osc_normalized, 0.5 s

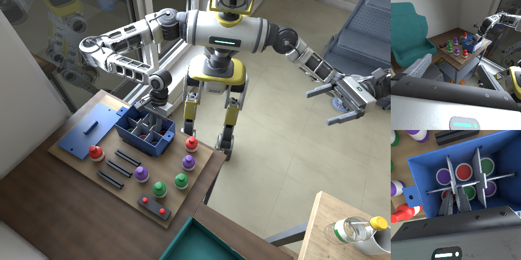R 387 -223 80, 30 -12 -95, -38 -92 0, 16. L 386 300 320, 32 -89 -32, -95 -28 -17, 110. Base. Camera 853 -41 837, -53 -3 -85, -13 99 5

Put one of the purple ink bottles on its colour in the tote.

[0.071, -0.006, 0.414, 0.001, -0.001, 0.016, 0.16, 0.000, 0.000, 0.000, 0.000, 0.000, 0.000, -1.00, 0.000, 0.000, 0.000]
